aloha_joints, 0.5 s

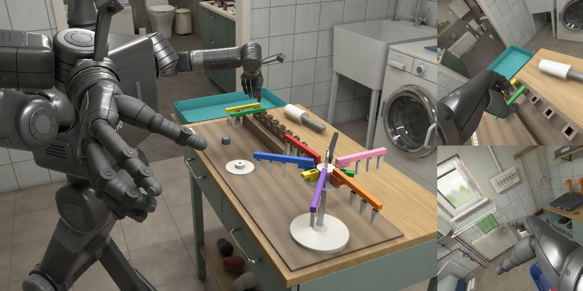R joints 5 125 17 136 -125 80 -11, 419 -376 508, 91 4 -42, 8 -99 8, 96, tips 15 -12 123, 21 106 124, 4 106 125, -13 107 122, -28 104 102. L joints 125 128 -118 107 31 -95 97, 127 716 140, 9 8 -99, 44 -90 -4, 28, tips 15 -25 125, 21 -69 125, 4 -68 126, -13 -69 122, -28 -71 109. Torso joints 378. Base. Camera 617 -690 724, -38 80 -47, 91 41 -3
[2.175, 2.236, -2.066, 1.865, 0.533, -1.653, 1.699, 0.29, 0.015, -0.025, 0.125, 0.021, -0.069, 0.125, 0.004, -0.068, 0.126, -0.013, -0.069, 0.122, -0.028, -0.071, 0.109, 0.091, 2.179, 0.295, 2.382, -2.184, 1.391, -0.185, 1.00, 0.015, -0.012, 0.123, 0.021, 0.106, 0.124, 0.004, 0.106, 0.125, -0.013, 0.107, 0.122, -0.028, 0.104, 0.102, 0.378, 0.000, 0.000, 0.000]

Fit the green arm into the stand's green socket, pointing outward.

[2.267, 2.160, -2.206, 1.612, 0.562, -1.680, 1.876, 0.30, 0.015, -0.025, 0.125, 0.021, -0.069, 0.125, 0.004, -0.068, 0.126, -0.012, -0.069, 0.122, -0.027, -0.070, 0.109, 0.094, 2.178, 0.293, 2.383, -2.184, 1.392, -0.186, 1.00, 0.015, -0.012, 0.123, 0.021, 0.106, 0.124, 0.004, 0.106, 0.125, -0.013, 0.107, 0.122, -0.028, 0.104, 0.102, 0.378, 0.000, 0.000, 0.000]
